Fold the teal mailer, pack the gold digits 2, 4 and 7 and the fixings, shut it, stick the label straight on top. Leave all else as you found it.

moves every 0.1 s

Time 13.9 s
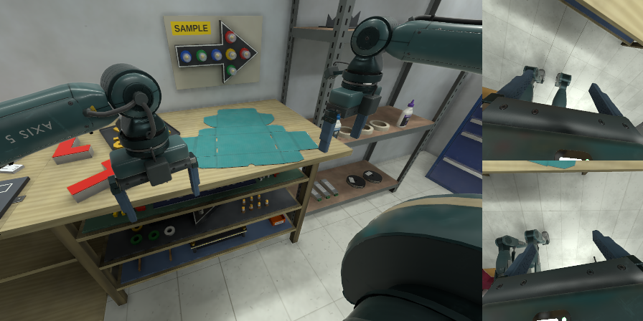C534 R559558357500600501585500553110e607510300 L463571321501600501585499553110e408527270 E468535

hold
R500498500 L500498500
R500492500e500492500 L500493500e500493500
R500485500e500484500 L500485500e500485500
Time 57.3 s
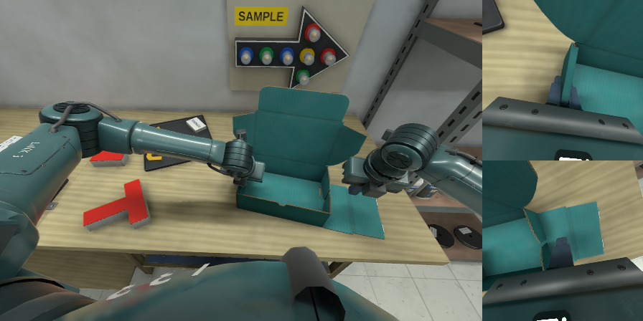C545 R573605327507597525596500474000e617565258 L504620354513587548596500474009e423552326 E515546

R519521473483500504500 L480501497
R518530482489500502500 L480501496
R514536490 L480501496
R508525496 L481501496
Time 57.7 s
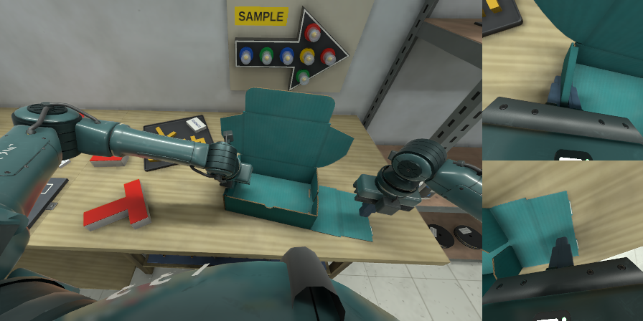C545 R580617319503600508597500474000e619567252 L495620353513587548596500474009e415551323 E515546

R503508499500500500500 L481501496
L480501497
R500500500 L481501497500500500540
L489499498500500500540
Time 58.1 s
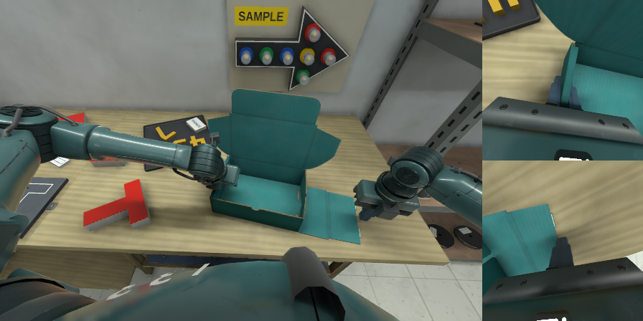C545 R581619318503600508597500474000e620567251 L487620351514587548596499474011e407550319 E515546

L497498499500500501540
L503498499498500501540
L506500497495500501540
L507502497494500502540
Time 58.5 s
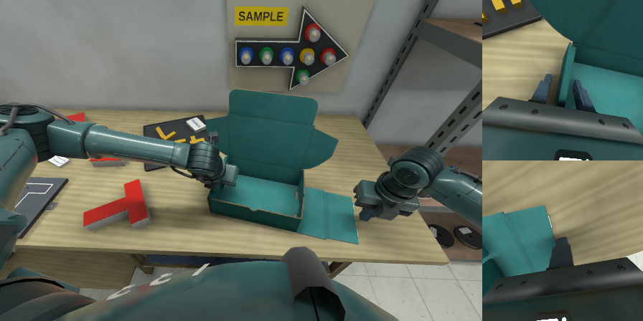C545 R581619318503600508597500474000e620567251 L487619351513588546596500474042e408550320 E515546

L507502496494500502534
L507502497494500502500
L508501497494500501500
L507501497494500501500
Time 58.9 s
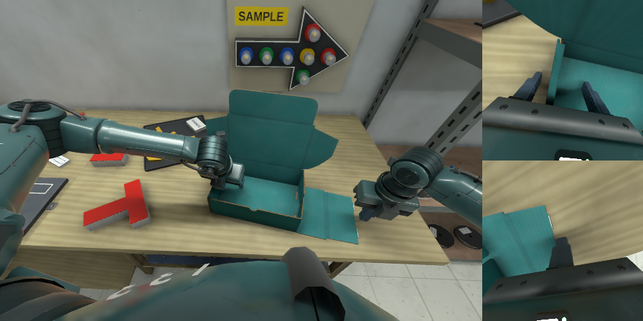C545 R581619318503600508597500474000e620567251 L490620349510593537596500474081e412549322 E515546

L507502496494500502500
L507502496493500502500
L507503496494500501500
L504508497496500501500e507500503
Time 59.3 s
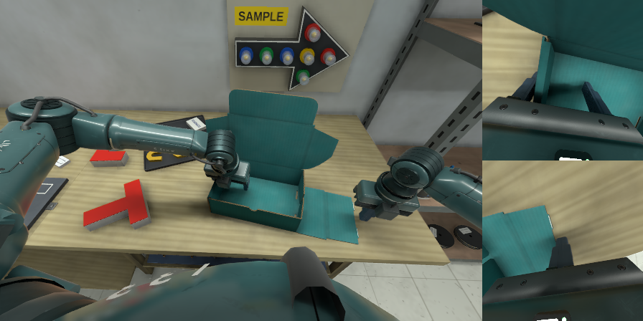C545 R581619318503600508597500474000e620567251 L493621347508596528596500474081e416549324 E515546

L501514499
L499512500
hold
hold
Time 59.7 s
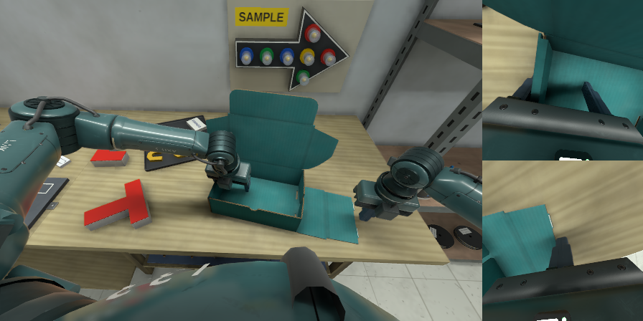C544 R581619319503600509597500474000e620567251 L494622347509596526596498473080e417549324 E515546

hold
R500500501
hold
R500500502
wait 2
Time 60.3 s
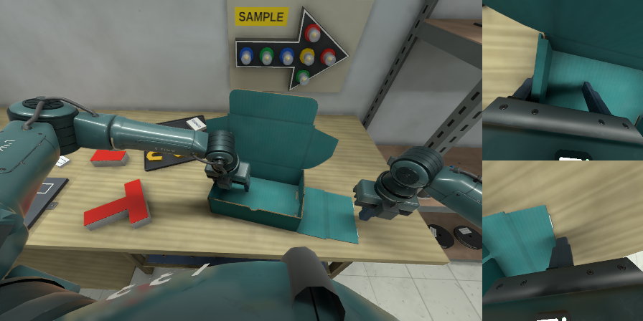C544 R581619319503600509597500474000e620567251 L494622347510596526596497473080e416549324 E515546

hold
R500508502
R500514503500499500500
R496512503
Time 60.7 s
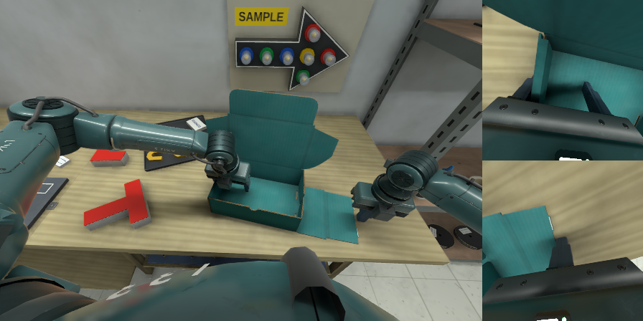C544 R580622319503600509597500475000e619568251 L494622347510596526596497473080e416549324 E515546

R494505503
R495501503
hold
R498498502
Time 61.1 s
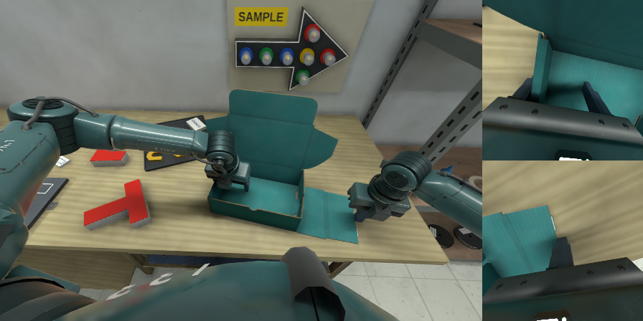C544 R579623320503600508597499475000e618569253 L494622347510596526596498473080e416549324 E515546

R498494502
R497489502
R495485503
R492481504501500504500e502492503
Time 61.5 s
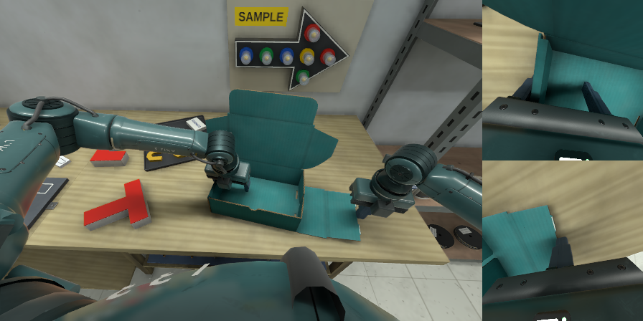C544 R579618320503600508597499475000e618568253 L494622347510596526596498473080e416549324 E515546

R489480504502500507500e503492501
R485483505503500511500
R482487506503500514500
R482492506504500517500
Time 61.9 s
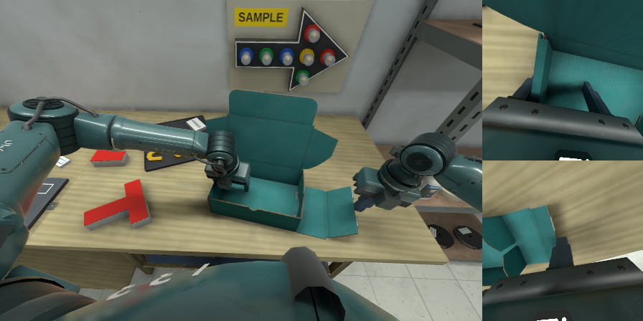C544 R574610321488598512596515475000e620566253 L494622348510596526596498473080e416549324 E515546

R482498506505500519500
R484503505505500519500
R486504504505500519500
R487507504504500518500
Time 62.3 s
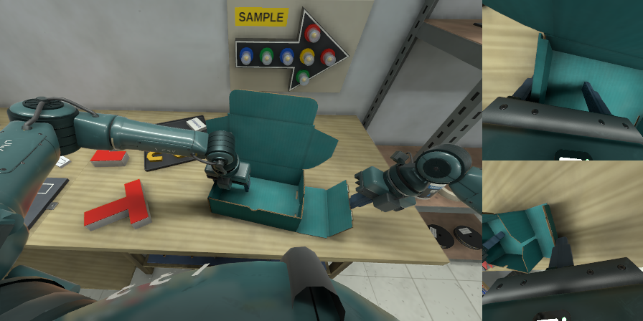C544 R568611323464591519589539477000e621569246 L494622347510596526596497473080e416549324 E515546

R488510504504500515500
R491516503502500509500
R490518503501500503500
R492505503502501497500
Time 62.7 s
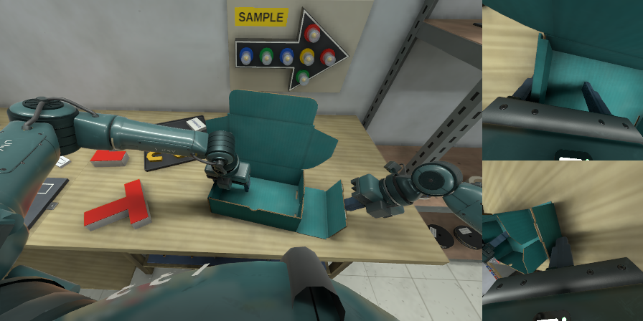C544 R564617324453585522583552478000e620573243 L494622347510596526596497473080e416549324 E515546

R492487503503503492500
R487476505505504490500
R482474507506504491540
R480477509507504491540
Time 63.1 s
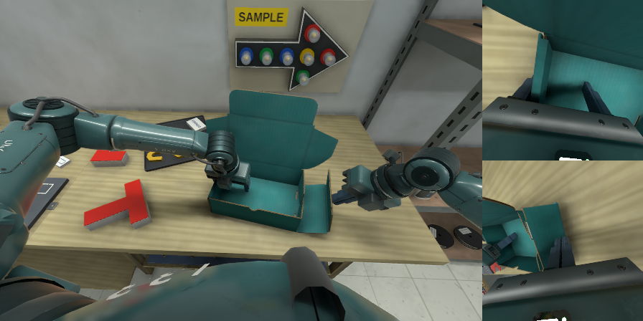C544 R558607326466589531588542477006e620571247 L494622347510596526596498473080e416549324 E515546

R479480511508505491540
R477485513509505492540
R475490513509504492536
R475496513509504492500
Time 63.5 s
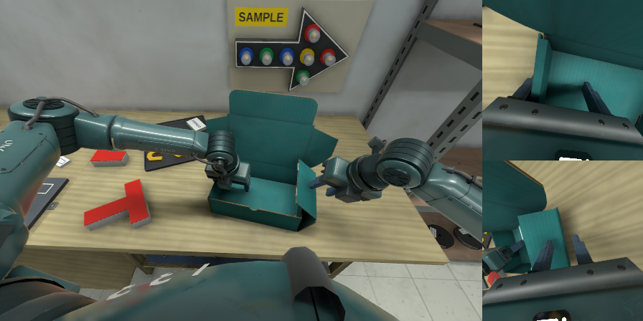C544 R548601330479587544591534477042e615572256 L494622347510596526596498473080e416549324 E515546

R476500513508504492500e482505524
R482504512506503491500
R488508510504502488500
R492512508502502487500
